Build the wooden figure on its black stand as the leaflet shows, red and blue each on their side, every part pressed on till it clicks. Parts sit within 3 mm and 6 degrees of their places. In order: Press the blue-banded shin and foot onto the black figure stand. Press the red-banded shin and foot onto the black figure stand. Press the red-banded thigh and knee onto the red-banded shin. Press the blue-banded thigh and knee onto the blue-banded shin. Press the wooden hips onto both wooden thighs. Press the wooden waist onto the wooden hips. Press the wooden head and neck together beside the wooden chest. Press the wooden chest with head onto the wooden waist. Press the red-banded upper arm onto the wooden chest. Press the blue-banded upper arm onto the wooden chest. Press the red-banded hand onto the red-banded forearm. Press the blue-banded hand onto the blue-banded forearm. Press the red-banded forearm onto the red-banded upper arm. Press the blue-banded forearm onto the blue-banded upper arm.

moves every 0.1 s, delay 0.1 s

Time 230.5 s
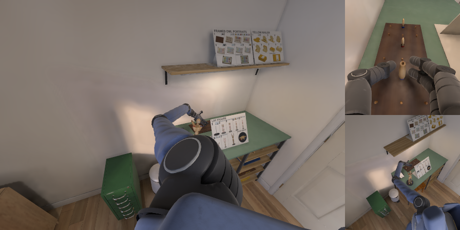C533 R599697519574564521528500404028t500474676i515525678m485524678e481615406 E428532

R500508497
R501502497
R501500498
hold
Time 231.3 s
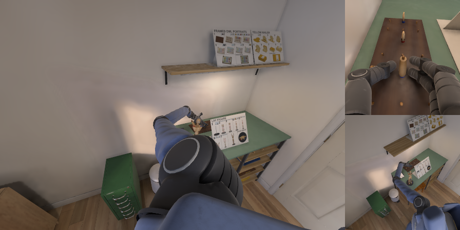C533 R599702519574564521528500404024t500476676i515522678m485522678e483617406 E428532

Rt500504500i500495500m500495500
Rt500504500i500495500m500495500
Rt500504500i500495500m500495500
Rt500504501i500495500m500500499
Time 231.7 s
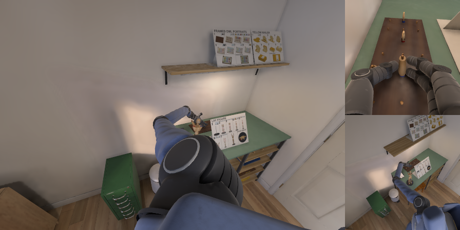C533 R599702519574564521528500404015t500480676i515517678m485518679e483617406 E428532

Rt500499500i500495500m500501499
Rt500503499i500497499m500496499
Rt500509496i500493497m500490497
Rt500516493i500490495m500486496
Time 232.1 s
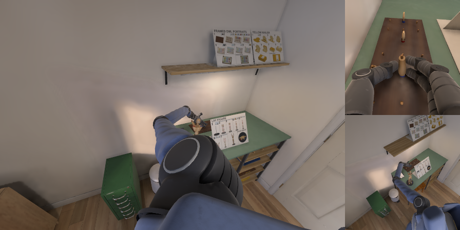C533 R599702519574564521528500404013t500481677i515514678m485517678e483617406 E428532

Rt500518493i500488495m500485495
Rt500517493
hold
hold
hold
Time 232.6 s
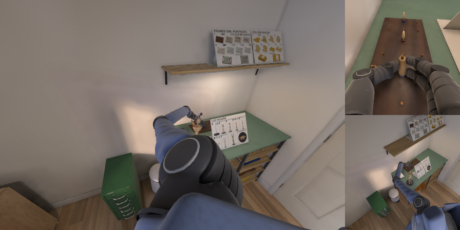C533 R599702519574564521528500404011t500482676i515514678m485517678e483617406 E428532

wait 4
R501493498
R500487496
R498477492500501500500
R495468486499502500500
R488459479498503499500
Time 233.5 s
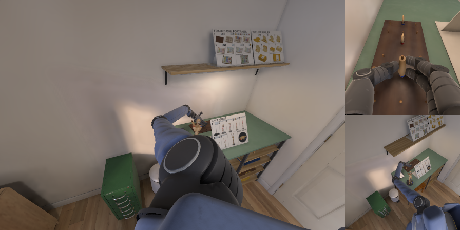C533 R598696517574564521527500404011t500482676i515514678m485517678e476614405 E428532

R481457472497504498500
R477455467496504497500
R475455465497504496500
R474455464498504495500
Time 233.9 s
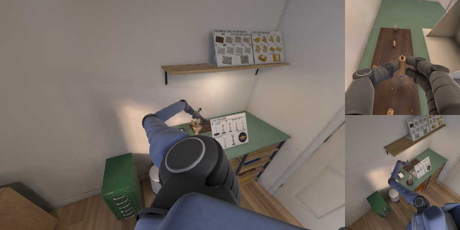C533 R591680508575564516524496403011t500482676i515514678m485517678e463611402 E428532

R476455464499504495500
R480453464501504494500
R483452463502503494500
R487452461503502495500
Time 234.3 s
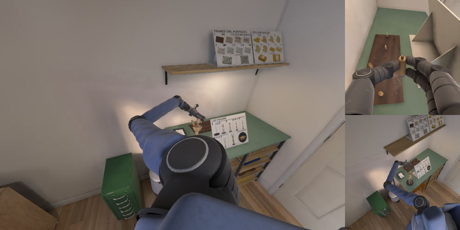C533 R580659492580558512519495402011t500482676i515514678m485517678e441610391 E428532

R490451460503502495500
R494452458503502495500m500485494e477506478
R497454457503502496500e481507480
R500456455503502497500e482504482
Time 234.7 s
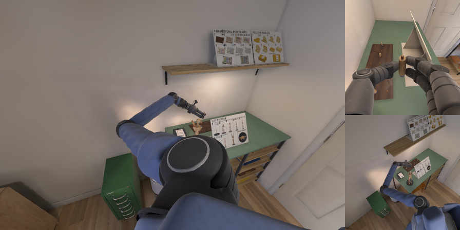C533 R575640475584553514518498402011t500482676i515514678m485517678e429612381 E428532

R502458453503502498500
R504460450502503499500
R504464447501504500500
R502470445500505502500
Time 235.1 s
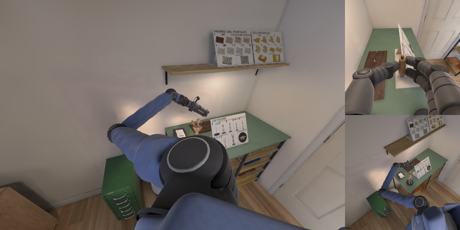C533 R575623456585551514515502401011t500482676i515514678m485517678e421610375 E428532

R499476443500507504500
R493487447500508506500
R487496453499508508500
R482504464499508508500
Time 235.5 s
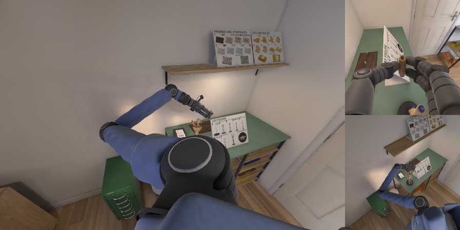C533 R573615436583555509508504400011t500482676i515514678m485517678e415604373 E428532

R480508475499507507500
R484509485499505505500
R489506492500504504500
R495503496
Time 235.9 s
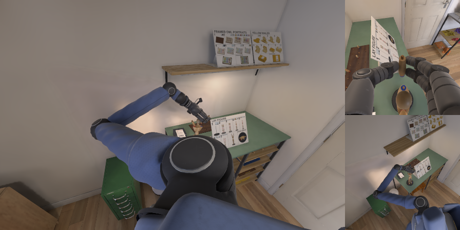C533 R564619425577564502499504400011t500482676i515514678m485517678e409596369 E428532

hold
hold
hold
R499500498
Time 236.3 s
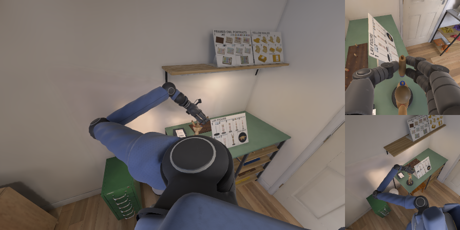C533 R563620424576565501497504400011t500482676i515514678m485517678e409596369 E428532

R496502498500499501500
R493504498499498501500
R492506497499498501500
R493507497
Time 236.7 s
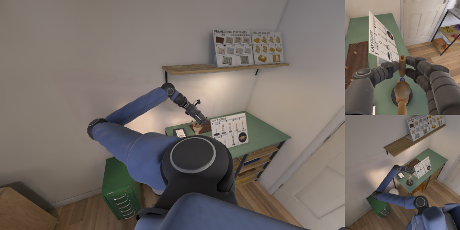C533 R561622424576565501499503400011t500482676i515514678m485517678e407596367 E428532

R496505498
R499502498
R501500498
hold
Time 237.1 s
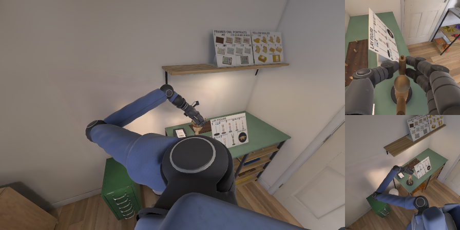C533 R559624424576566502499503400011t500482676i515514678m485517678e406597366 E428532

hold
R501500498501499501500
R501501498501498502500
R501503498
R501503498
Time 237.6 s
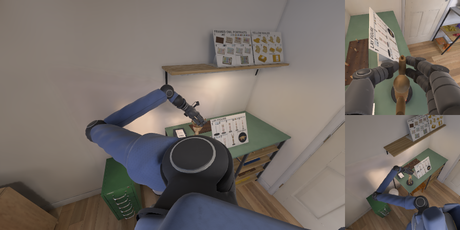C533 R559624424574567503501504400011t500482676i515514678m485517678e406597366 E428532

R501504498i500490496m500484493
R501504499
hold
hold
